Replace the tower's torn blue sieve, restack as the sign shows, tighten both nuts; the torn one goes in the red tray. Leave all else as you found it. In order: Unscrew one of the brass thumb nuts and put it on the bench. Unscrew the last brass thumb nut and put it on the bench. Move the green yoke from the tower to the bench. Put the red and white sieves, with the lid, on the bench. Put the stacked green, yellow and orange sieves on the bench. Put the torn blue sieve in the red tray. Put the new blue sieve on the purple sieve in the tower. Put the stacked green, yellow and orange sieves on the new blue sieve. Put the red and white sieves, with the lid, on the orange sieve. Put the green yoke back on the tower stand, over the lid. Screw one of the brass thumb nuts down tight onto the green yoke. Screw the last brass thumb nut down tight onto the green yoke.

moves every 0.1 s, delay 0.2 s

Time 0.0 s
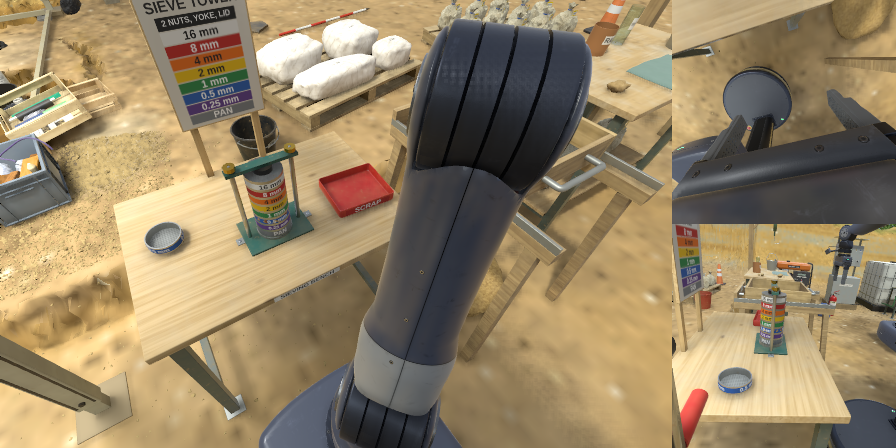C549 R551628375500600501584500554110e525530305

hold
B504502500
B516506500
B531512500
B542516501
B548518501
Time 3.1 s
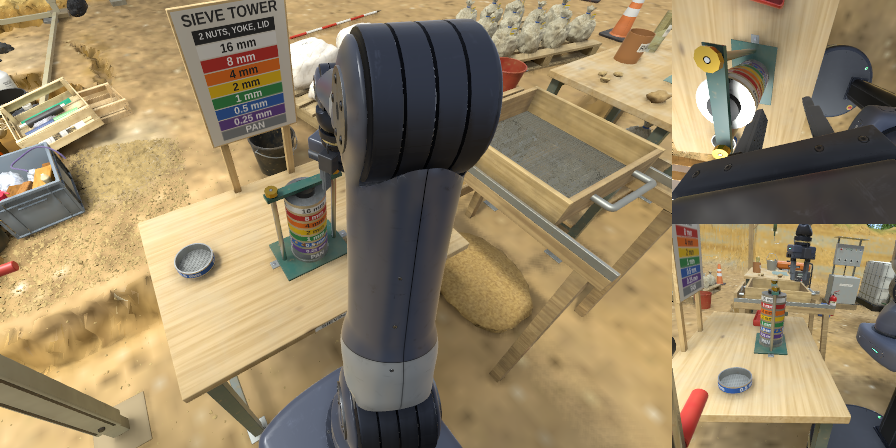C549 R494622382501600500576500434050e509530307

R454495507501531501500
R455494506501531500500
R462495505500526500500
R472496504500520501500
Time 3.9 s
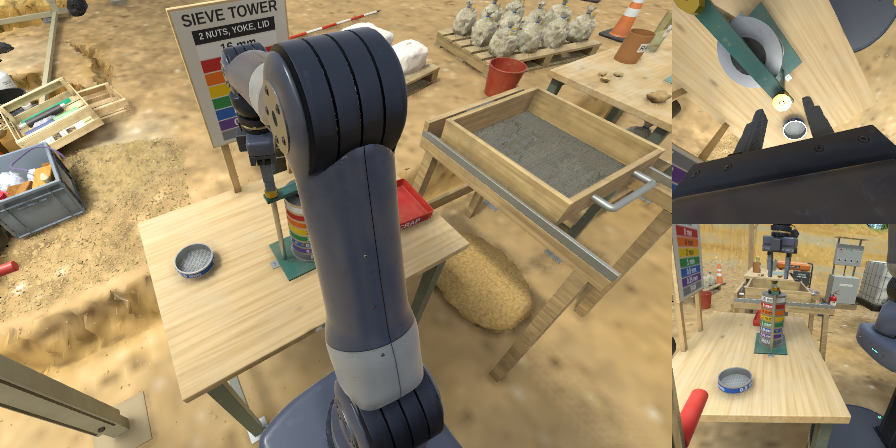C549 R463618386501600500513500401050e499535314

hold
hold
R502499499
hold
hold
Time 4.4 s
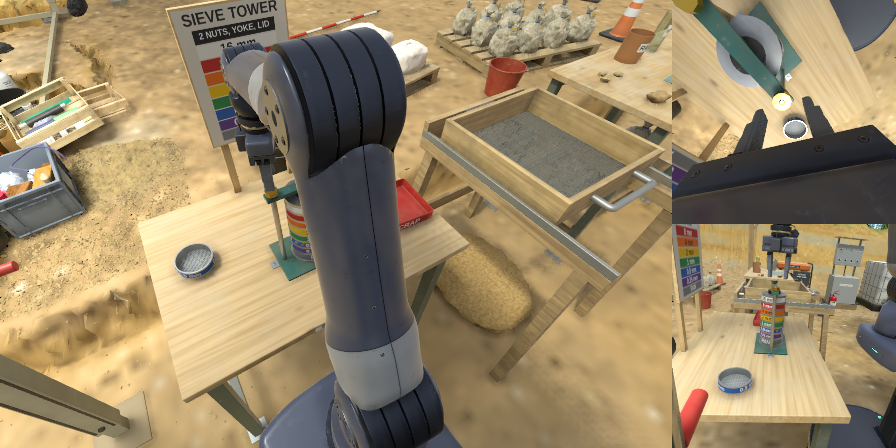C549 R463618386500600500514500401050e499534314

hold
R499506501500500500490
R498513503
R498518502
R500519500
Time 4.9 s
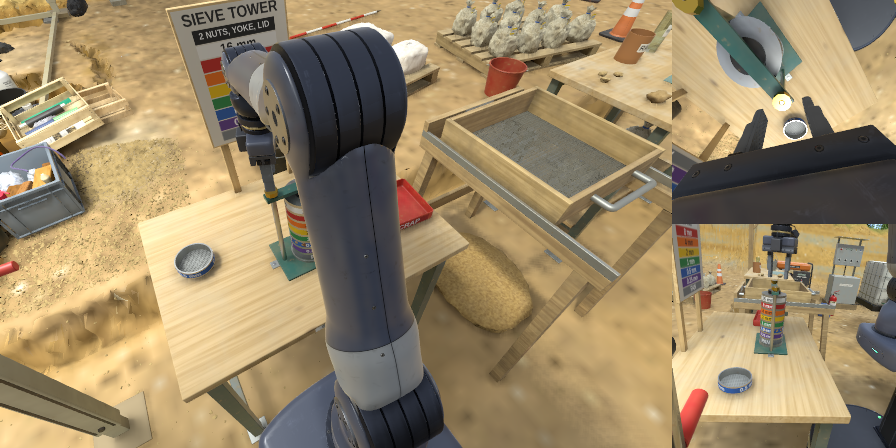C549 R463620387500600500514500401041e498535315

R501515499
R501510500
R501504500
hold
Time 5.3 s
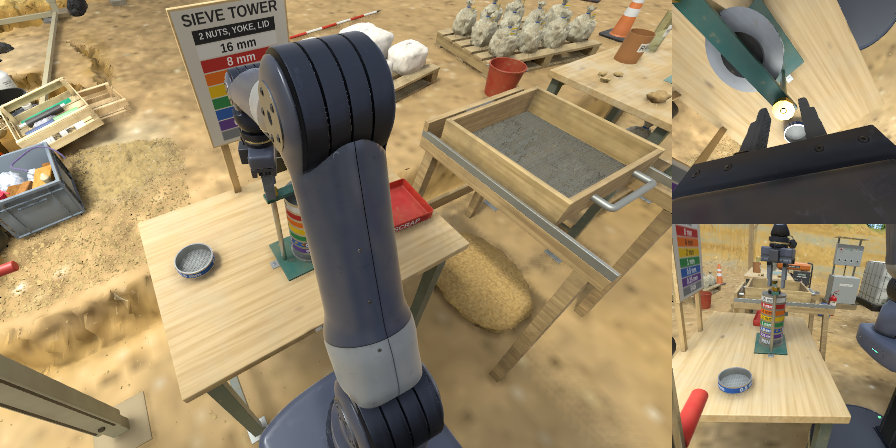C549 R462627387500600500514500401040e497536317

hold
R500500499500500500460
hold
hold
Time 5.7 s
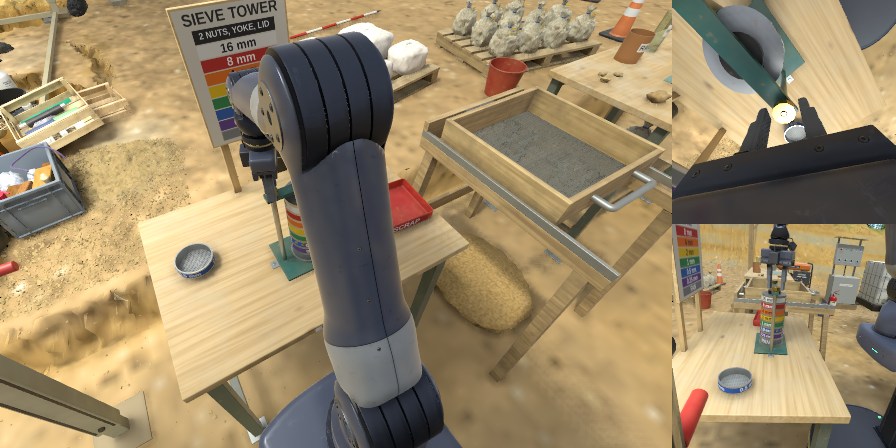C549 R462628387500600500514500401034e497536318

hold
hold
hold
R501499499500478500500
R501499499500455500500
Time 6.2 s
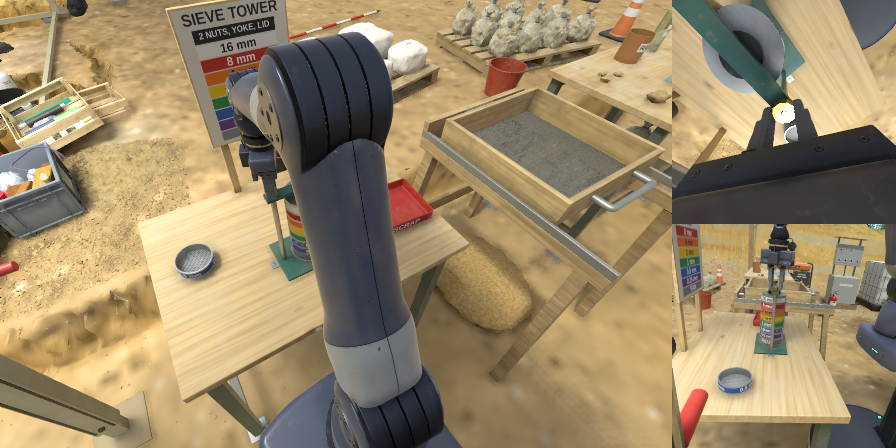C549 R462628387500600500514500401027e497536318

R501499499500448501500
R501499499499448501500
R501499498499447500500
R501499498499446500500
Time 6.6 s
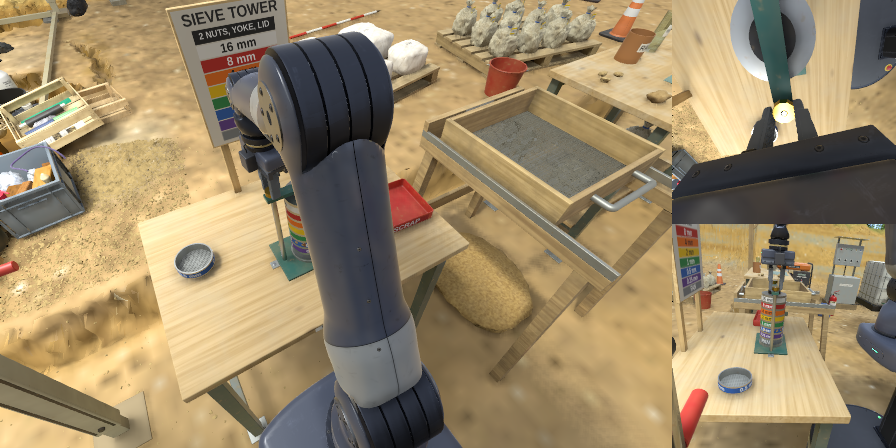C549 R462628387500600500576500435027e497536317

R501499498499447500500
R502499498499447500500
R502499498499446500500
R502500498499446500500
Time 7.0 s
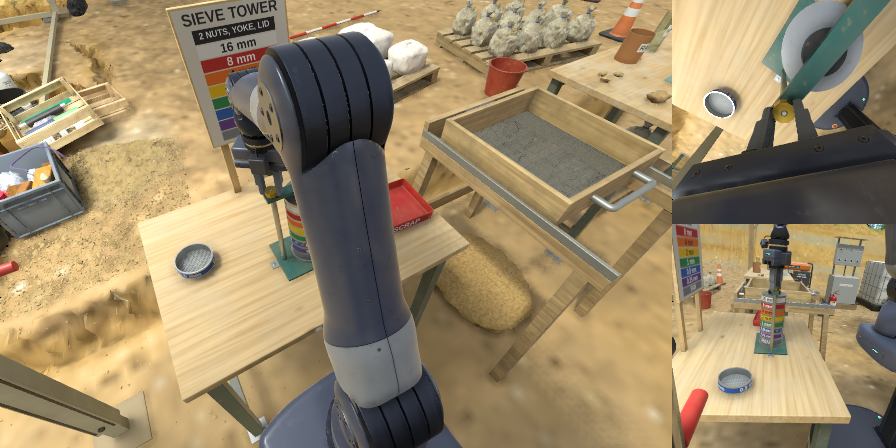C549 R462628387500600500600500509027e497536317

R502500498499447500500
R502500498499446500500
R502500498499447500500
R502500498499446500500
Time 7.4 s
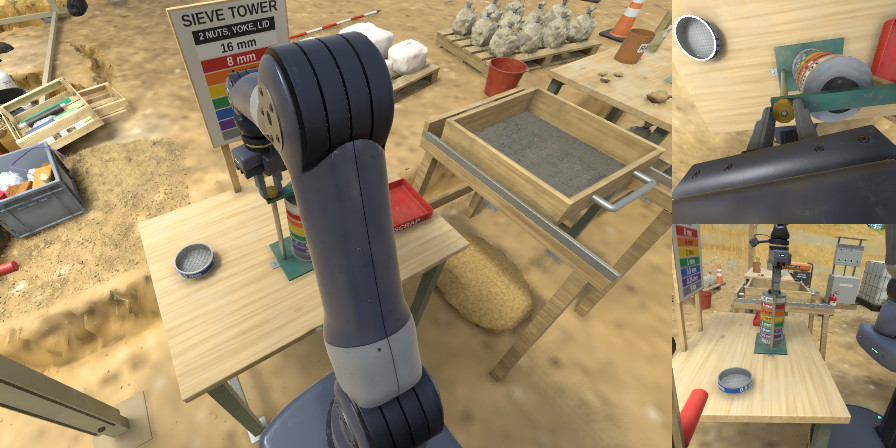C549 R462628387500600501562500578027e497536317

R502500498499447499500
R502500499499447499500
R502500499499446500500
R502500499499446500500
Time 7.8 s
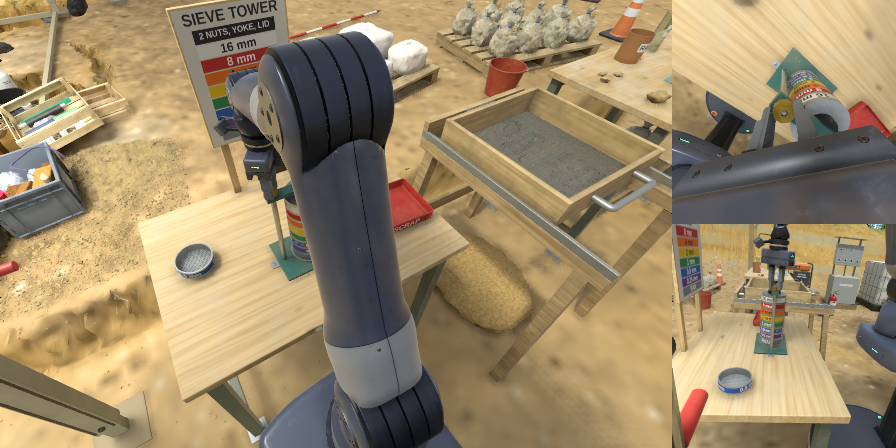C549 R462628387500600501487499599027e497536317

R502500499499448500500
R502500499499447500500
R502500499499447499500
R502500499500447499500
